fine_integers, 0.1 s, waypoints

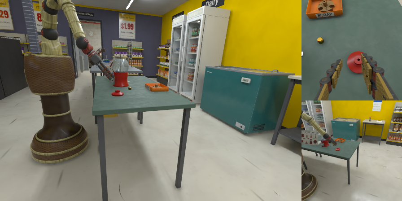R 469 -571 882, 62 -9 -78, -16 -99 -2, 46. Base. Camera 297 -1725 1050, 38 87 -29, 92 -39 4
46933,-57088,88153,29149,-2466,10324,4559,0,0,0

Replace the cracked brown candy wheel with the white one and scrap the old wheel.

48346,-59300,84827,28681,-2364,11248,4557,-2,-13,0
